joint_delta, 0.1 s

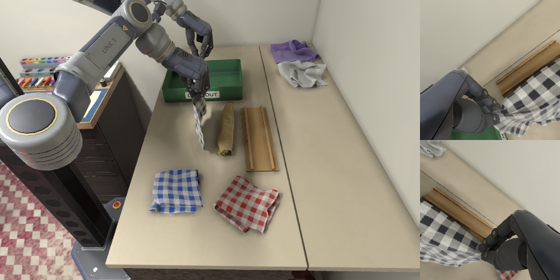R joints 27 70 -84 101 38 -83 69, 513 -39 246, 0 5 -100, 100 4 0, 0, tips 14 40 125, 25 48 125, 5 51 126, -10 43 56, -22 42 51. L joints 50 55 -74 108 36 -83 40, 515 173 246, 0 -5 -100, -100 5 0, 1, tips 13 -35 126, 23 -50 126, 5 -52 126, -10 -43 56, -22 -42 51. Torso joints 806. Base. Camera 602 -631 641, -8 71 -70, 100 4 -7

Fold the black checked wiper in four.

R501496487492492515504500t503520492i497492497m500492496r500499500l501499500 L503490491492489514497499t504475491i498508496m500511494r500500500l500500500
